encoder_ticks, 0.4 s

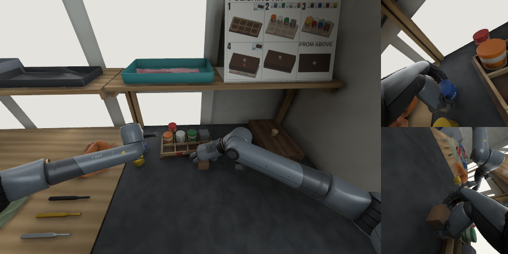R joints 44 51 -53 112 74 -49 -45, 559 -33 40, 38 8 -92, -11 99 4, 55, tips 17 11 124, 27 82 125, 6 83 124, -13 40 67. L joints 47 66 -65 105 28 -69 90, 644 278 39, 9 4 -99, -90 -43 -10, 54, tips 17 -10 124, 27 -81 125, 6 -81 125, -13 -40 67. Torso joints 577. Base. Head 3 38. Camera 136 4 565, 79 4 -62, 5 -100 0
2544,2630,1448,3320,2887,1486,1533,55,17,11,124,27,82,125,6,83,124,-13,40,67,2587,2793,1303,3243,2364,1266,3068,54,17,-10,124,27,-81,125,6,-81,125,-13,-40,67,577,0,0,2048,2081,2481

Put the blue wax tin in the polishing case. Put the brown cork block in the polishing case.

2544,2630,1448,3319,2887,1486,1533,32,17,16,124,27,75,125,6,76,124,-13,40,67,2587,2793,1303,3244,2365,1265,3068,45,17,-17,124,26,-75,125,6,-82,125,-13,-40,66,577,0,0,2048,2080,2481
